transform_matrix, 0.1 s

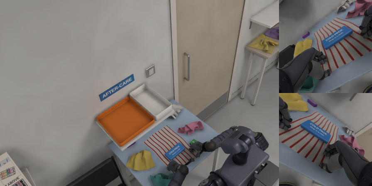R 395 -20 18, 3 10 -99, 100 0 3, 28, tips 15 25 124, 21 69 125, 4 69 125, -12 69 122, -28 71 109. L 399 168 19, 2 -11 -99, -100 3 -3, 28, tips 15 -25 124, 21 -69 126, 4 -68 125, -12 -69 122, -27 -71 109. Base. Camera -274 777 1763, 60 -37 -71, -63 -77 -13
right matrix: -0.005 1.000 0.027 0.395 0.995 0.002 0.102 -0.020 0.102 0.027 -0.994 0.018; gripper: 0.028; thumb: 0.015 0.025 0.124; index: 0.021 0.069 0.125; middle: 0.004 0.069 0.125; ring: -0.012 0.069 0.122; little: -0.028 0.071 0.109
left matrix: -0.037 -0.999 0.024 0.399 -0.994 0.034 -0.106 0.168 0.106 -0.028 -0.994 0.019; gripper: 0.028; thumb: 0.015 -0.025 0.124; index: 0.021 -0.069 0.126; middle: 0.004 -0.068 0.125; ring: -0.012 -0.069 0.122; little: -0.027 -0.071 0.109
base: 0.000 0.000 0.000

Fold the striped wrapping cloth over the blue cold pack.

right matrix: -0.005 1.000 0.027 0.395 0.995 0.002 0.102 -0.020 0.102 0.028 -0.994 0.016; gripper: 0.029; thumb: 0.015 0.025 0.125
left matrix: -0.038 -0.999 0.024 0.400 -0.994 0.035 -0.107 0.168 0.106 -0.028 -0.994 0.017; gripper: 0.029; middle: 0.004 -0.069 0.125; little: -0.027 -0.072 0.109
